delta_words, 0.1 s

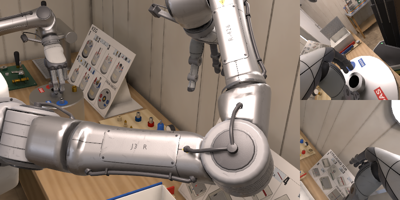R 140 441 933, 0 100 0, 68 0 73, 104, tips 9 -10 133, 25 112 135, 7 113 135, -11 113 131. L -319 740 1453, 3 100 -3, -45 4 89, 56, tips 13 -15 134, 26 -87 135, 7 -87 136, -11 -43 70. Base. Camera 980, 1 48 88, 100 -3 0

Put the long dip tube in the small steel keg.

R right 0 tipaway 0 L right 0 close 1t500500500i500500500m500501500r500500501 B500500500
